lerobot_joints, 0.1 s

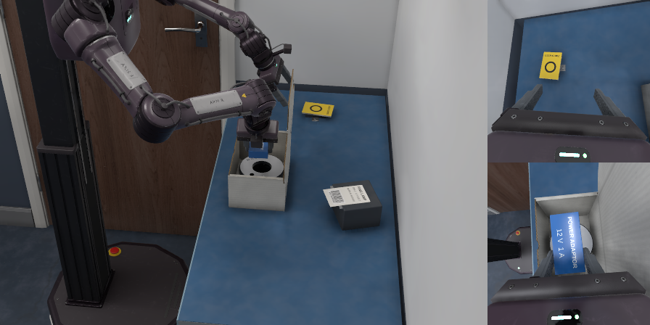R joints 50 33 -68 82 -65 -11 34, 483 -51 155, 0 44 -90, 100 0 0, 54. L joints 11 48 -33 96 -29 -51 64, 538 306 131, 52 12 -84, -7 -98 -19, 102. Torso joints 910. Base. Camera 641 -1725 1351, -10 80 -60, 99 12 0
{"right_j1.pos": 49.8, "right_j2.pos": 33.0, "right_j3.pos": -68.1, "right_j4.pos": 82.3, "right_j5.pos": -65.3, "right_j6.pos": -11.2, "right_j7.pos": 33.8, "right_grip.pos": 49, "left_j1.pos": 11.0, "left_j2.pos": 47.5, "left_j3.pos": -32.9, "left_j4.pos": 95.6, "left_j5.pos": -29.5, "left_j6.pos": -50.8, "left_j7.pos": 64.2, "left_grip.pos": 93, "t1.pos": 910.2, "forward.pos": 0.0, "left.pos": 0.0, "turn_left.pos": 0.0}

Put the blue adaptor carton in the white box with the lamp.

{"right_j1.pos": 49.8, "right_j2.pos": 33.0, "right_j3.pos": -68.1, "right_j4.pos": 82.2, "right_j5.pos": -65.3, "right_j6.pos": -11.1, "right_j7.pos": 33.8, "right_grip.pos": 40, "left_j1.pos": 15.4, "left_j2.pos": 45.2, "left_j3.pos": -30.1, "left_j4.pos": 83.2, "left_j5.pos": -34.7, "left_j6.pos": -40.9, "left_j7.pos": 61.2, "left_grip.pos": 93, "t1.pos": 910.2, "forward.pos": -0.1, "left.pos": 0.0, "turn_left.pos": 0.0}
